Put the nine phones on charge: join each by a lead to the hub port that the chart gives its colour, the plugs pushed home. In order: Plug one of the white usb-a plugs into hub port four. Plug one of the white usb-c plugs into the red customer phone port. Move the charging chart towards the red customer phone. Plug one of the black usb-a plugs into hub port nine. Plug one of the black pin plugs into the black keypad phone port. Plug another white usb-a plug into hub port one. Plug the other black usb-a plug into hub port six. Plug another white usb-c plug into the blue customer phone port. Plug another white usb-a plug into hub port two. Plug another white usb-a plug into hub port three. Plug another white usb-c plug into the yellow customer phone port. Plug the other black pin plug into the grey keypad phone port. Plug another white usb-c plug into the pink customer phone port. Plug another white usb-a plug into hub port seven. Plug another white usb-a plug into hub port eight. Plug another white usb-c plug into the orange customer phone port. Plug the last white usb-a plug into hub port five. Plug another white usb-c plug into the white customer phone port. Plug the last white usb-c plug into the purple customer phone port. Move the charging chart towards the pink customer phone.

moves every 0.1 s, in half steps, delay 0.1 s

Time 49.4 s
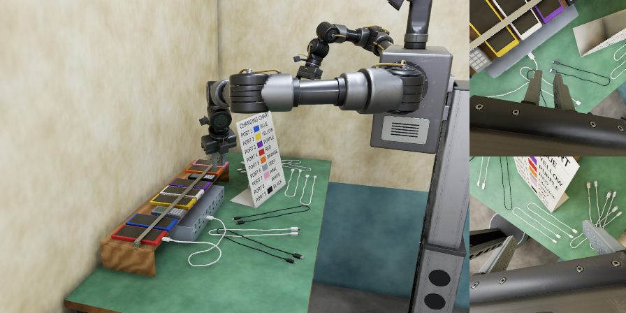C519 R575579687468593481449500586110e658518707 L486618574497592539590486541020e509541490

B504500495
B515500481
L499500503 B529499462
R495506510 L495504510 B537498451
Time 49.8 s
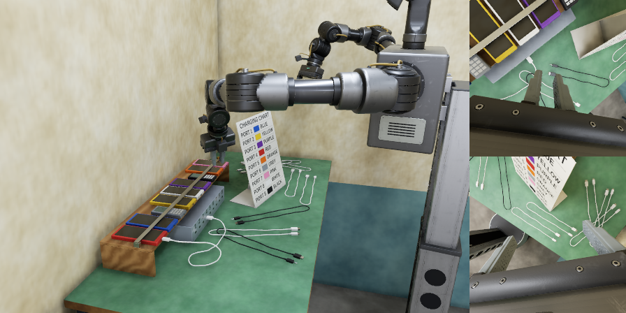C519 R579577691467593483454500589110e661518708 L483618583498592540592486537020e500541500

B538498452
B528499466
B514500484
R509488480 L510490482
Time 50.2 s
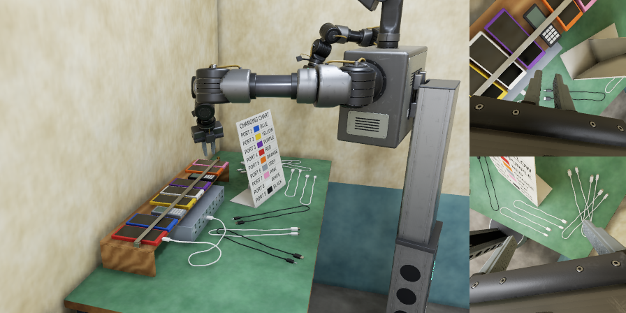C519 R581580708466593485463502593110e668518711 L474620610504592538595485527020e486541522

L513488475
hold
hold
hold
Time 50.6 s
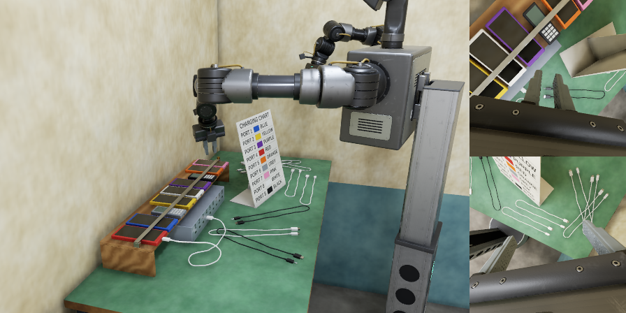C519 R584577702465593487463499593110e668518711 L478617605502592540595486527020e486540521

hold
R493506507
hold
hold
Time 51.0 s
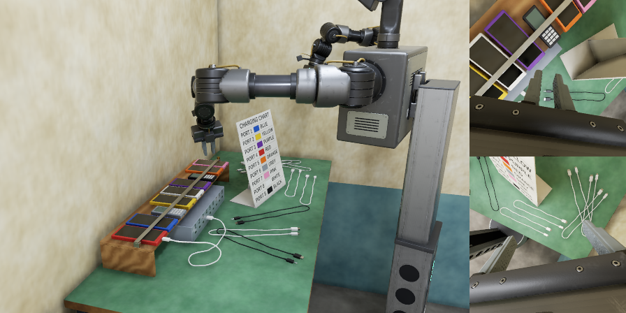C519 R582579706466593485463501593110e667518711 L475619608503592539595486527020e486541521

hold
L518478514500502500540
L534458535499504498500
L554432549499508498500
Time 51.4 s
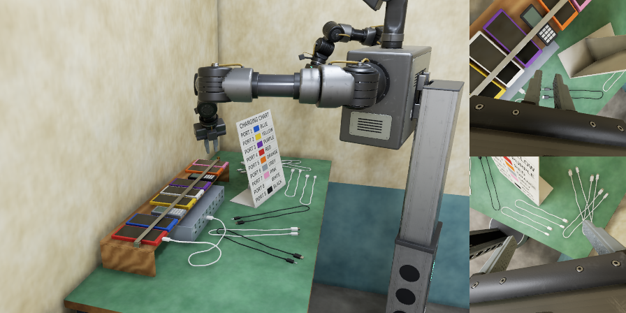C519 R582579705465593486463500593110e668518711 L479614609504592539596485526020e486538523

L571416553502510499500
L581404553502510499500
L581406553502510499500e520440558
L578412565501518497500e526440568
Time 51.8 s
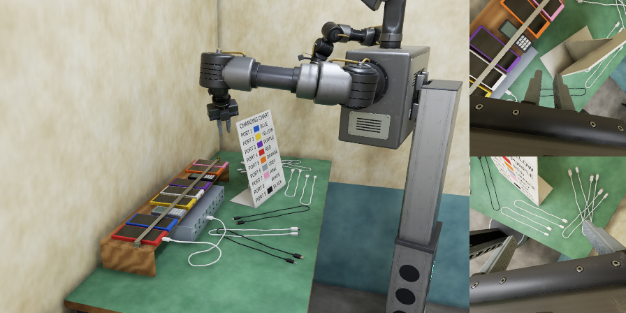C519 R583578704465593486463500593110e668518711 L494596621507592540597485519022e489528533

L573426579501530494500e533452579
L569448596504550491500e544466600
L564468606504566488500e561470620
L556488602503572486500e584464634
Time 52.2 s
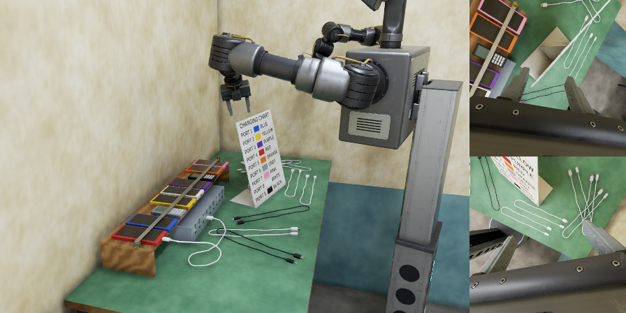C519 R582579705465593486463500593110e668518711 L508584639525590536597479487060e497520552

L548498595501570487500e610466646
L538508575502554492500e604490626
L533522550502532496500e572516582
L522532524502514499500e528526537
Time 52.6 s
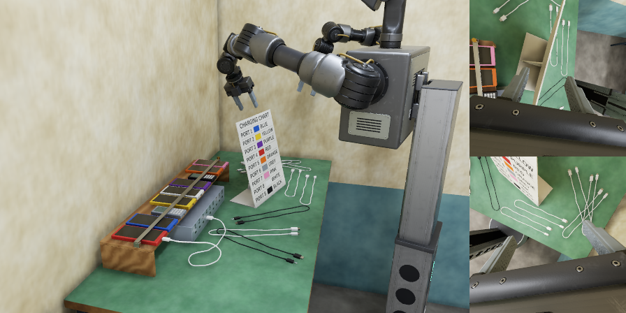C519 R583579705465593486463500593110e668518711 L517586656542588523583473451060e517517578

L508522505502504499500
hold
hold
hold
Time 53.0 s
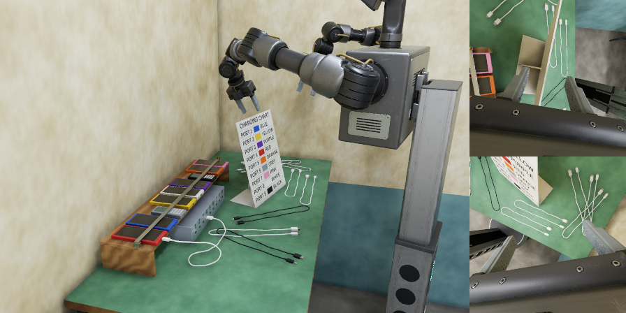C519 R582578704465593486463500593110e668518711 L518589656543587523582473449060e517519579

hold
hold
L501500502
hold
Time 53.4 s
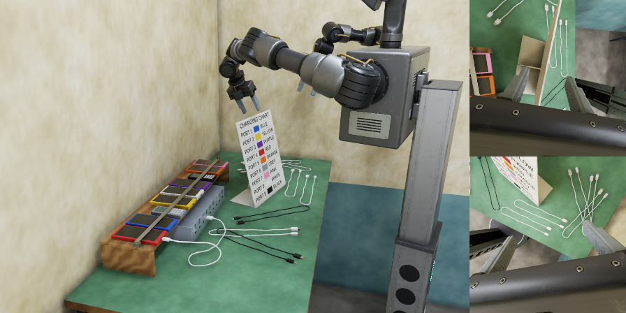C519 R583579705465593486463500593110e668518711 L518589657543587523582473449060e517519579

hold
hold
hold
hold
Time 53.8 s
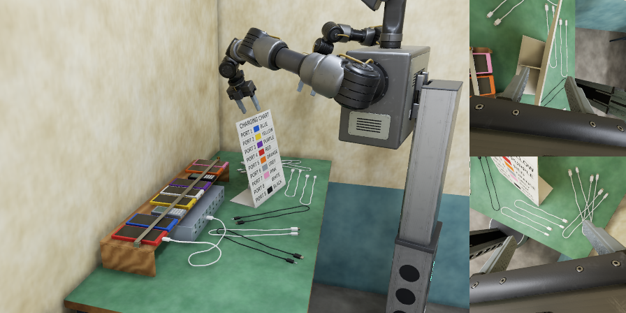C519 R583579705465593486463500593110e668518711 L518589657543587523582473449060e517519579

L508524509
L518546517
L523558518
L521548515500500500500
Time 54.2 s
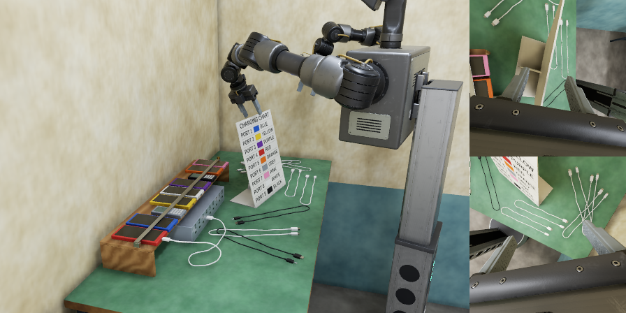C519 R583579705465593486463500593110e668518711 L521596659543587523582473449060e519524582

L515532509
hold
hold
L498498497500500500460
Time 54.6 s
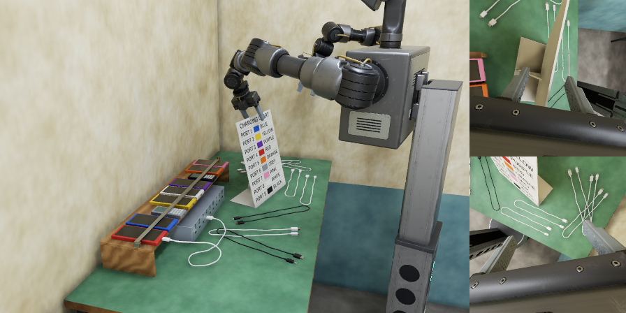C519 R583579705465593486463500593110e668518711 L523600661543587523582473449060e520527584

L499498498500500500460
L500500500500500500460
L500500500500500500460
R500500500 L500500500500500500461
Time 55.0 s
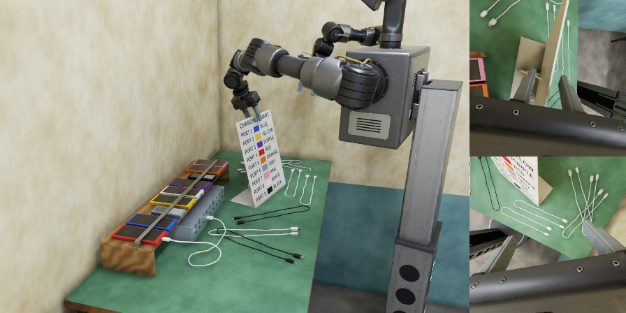C519 R583579705465593486463500593110e668518711 L523600661543587523582473449024e520527583

hold
hold
hold
hold
hold
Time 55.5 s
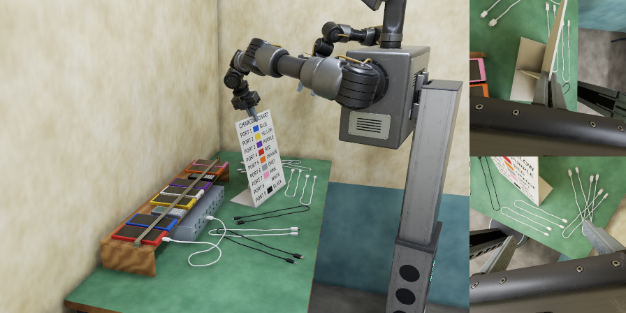C519 R583579705465593486463500593110e668518711 L523600661543587523582473449003e520527583

hold
hold
L498500497
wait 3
L501470497
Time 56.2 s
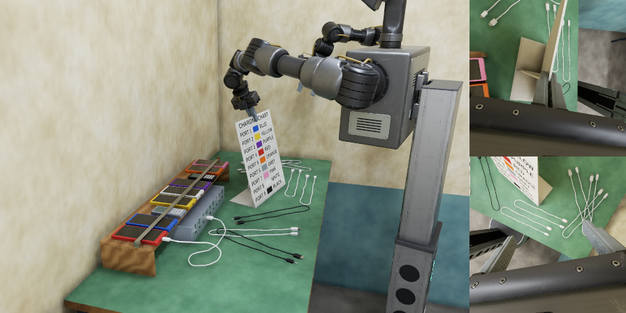C519 R583579705465593486463500593110e668518711 L523600661543587523582473449003e520527583

L502442492
L507432470500498500500
L513446442499496498500
L517464414501494497500
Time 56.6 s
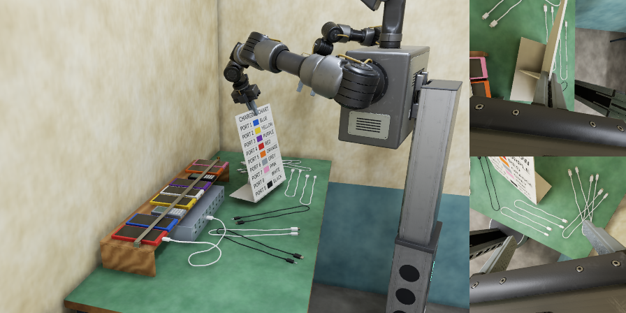C519 R583579705465593486463501593110e668518711 L524591657542588523583474450003e514518576

L517484400501494497500e413490391
L520496393501494497500e421500389
L520498393500494496500e437502395
L519500394498494497500
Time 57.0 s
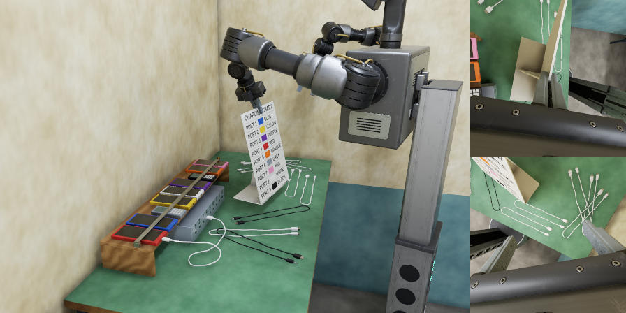C519 R582579705465593486463500593110e668518711 L528588637541587526585474454003e498518553

L513498395498492497500
L504500394498492497500
L494500393498492497500
L487500393499492498500
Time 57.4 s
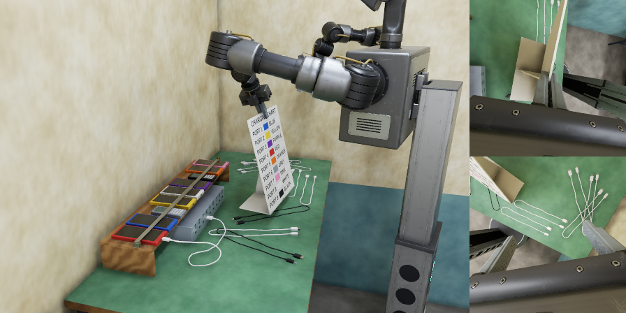C519 R583579705465593486463501593110e668518711 L530588616540587529587474459003e490520532

L485500396499492498500e482502396
L487498411499494498500
L491498433499496498500
L497500464
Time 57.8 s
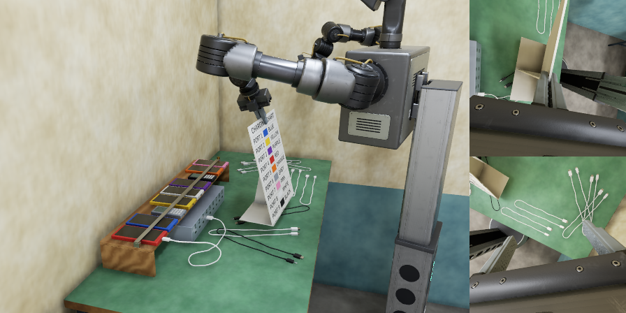C519 R582578704465593486463500593110e668518711 L527587597538587531589473464003e488520513

L500500488
hold
hold
hold
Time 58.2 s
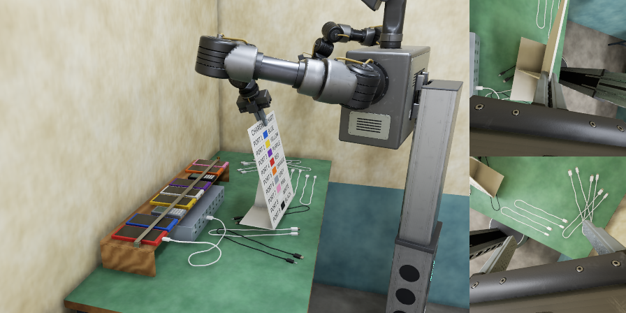C519 R582579705465593486463500593110e668518711 L527588594538587531589473464003e488521511

B501500503
B501500513
L500498500499500498500 B500500528
R496500498 L498498497 B500500543
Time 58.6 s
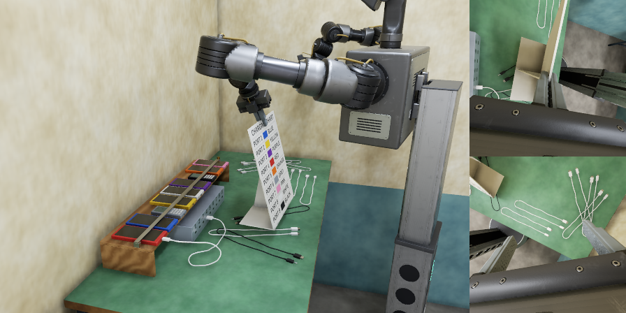C519 R579579704466593485461500592110e662518713 L526588592538587531590473467003e489521506

B501500554
R494498494 L497500492500498500500 B501500564
B501500572
B501500575
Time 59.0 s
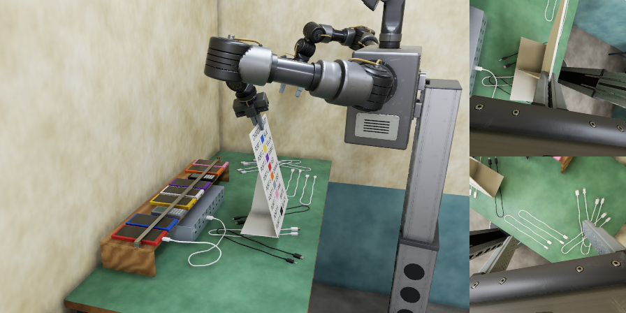C519 R554579693469593479446500584110e632518716 L521588573532587537595473483003e500521481

B501500575
B501500573
B501500568
B501500561
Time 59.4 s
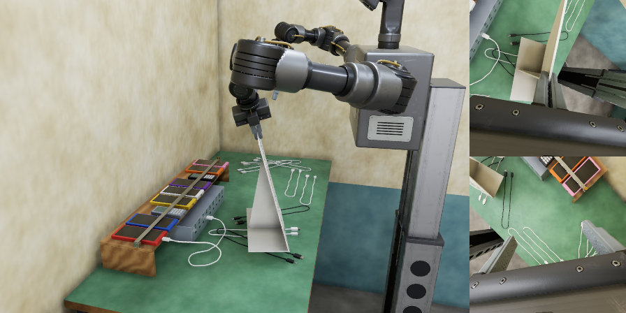C519 R526579673474593473429500570110e597518713 L519588549523587543596473504003e519521455

B500500549
B500500537
R505500504 L502496503 B500500522
hold
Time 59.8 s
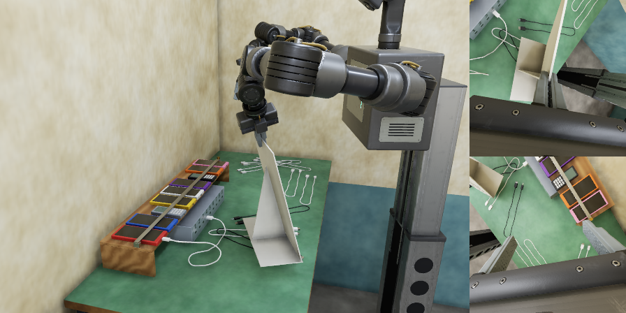C519 R511579658478593470420500560110e580518708 L521588534517587546595473517003e531521443

R504500507 L501498506
hold
hold
hold
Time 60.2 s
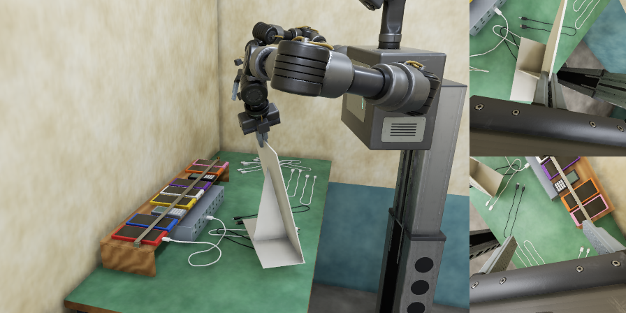C519 R511579659478593470420500560110e580518708 L521588535517587546595473517003e531521444

hold
L500498469500496500500
L500498439500490500500
L499498411500484500500
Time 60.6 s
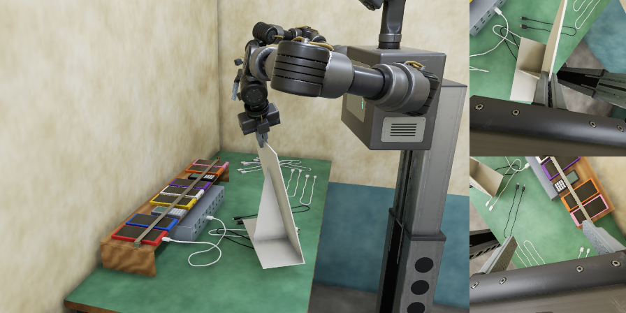C519 R511579658478593470420500560110e580518708 L521588531516587546594473519003e534521438

L499498400501484497500
L497498393501484497500
L497500393500482500500e576506422
L495500397500480500500
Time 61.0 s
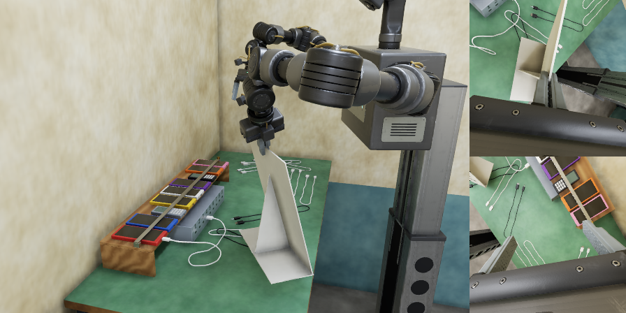C519 R511578658478593470420500560110e580518708 L521588510511587548591472530003e548524422

L492498401500480500500
L484498399499478498500
L474498398500474500500
L462498401500468500500
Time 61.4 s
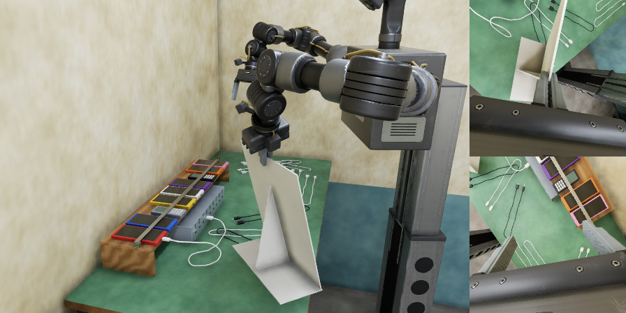C519 R511579658478593470420500560110e580518708 L519588489503587549586473543003e563527411

L452498405500464500500
L446498409499460498500
L440500412500458500500e528506485
L433500419500456500500e515500493
